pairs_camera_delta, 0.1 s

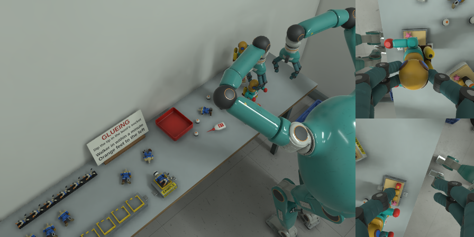R 503 -217 1695, 4 60 80, 87 37 -32, 58, tips 0 -38 146, 12 37 146, -12 37 147. L 356 -166 1685, 4 61 80, -58 -63 51, 34, tips 0 25 145, 12 -26 146, -12 -25 146. Base. Camera 1475, -3 -60 -80

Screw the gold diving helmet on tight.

R: position x=+0 y=+0 z=+0 grip=+1 thumb thumb_x=+0 thumb_y=+0 thumb_z=+0 index index_x=+0 index_y=+0 index_z=+0 middle middle_x=+0 middle_y=+0 middle_z=+0 | L: position x=+1 y=+1 z=+1 rotation rx=+1.2 ry=+16.6 rz=+21.8 grip=-15 thumb thumb_x=+0 thumb_y=-23 thumb_z=-9 index index_x=+0 index_y=+19 index_z=-5 middle middle_x=+0 middle_y=+18 middle_z=-6 | base forward=+0 left=+0 turn_left=+0.0
